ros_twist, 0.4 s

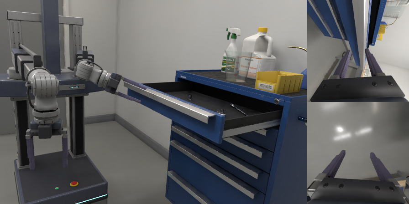R 824 -180 761, 0 0 -100, 33 94 0, 80. L 697 198 919, 50 80 -34, 0 39 92, 46. Camera 1545 -290 1148, -81 53 -25, 53 85 6

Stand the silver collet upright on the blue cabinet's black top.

right_twist: {linear: {x: 0.000, y: 0.000, z: 0.000}, angular: {x: 0.00, y: 0.00, z: 0.00}}
right_gripper: {position: 0.080}
left_twist: {linear: {x: -0.001, y: -0.014, z: 0.002}, angular: {x: 0.00, y: 0.00, z: 0.00}}
left_gripper: {position: 0.046}
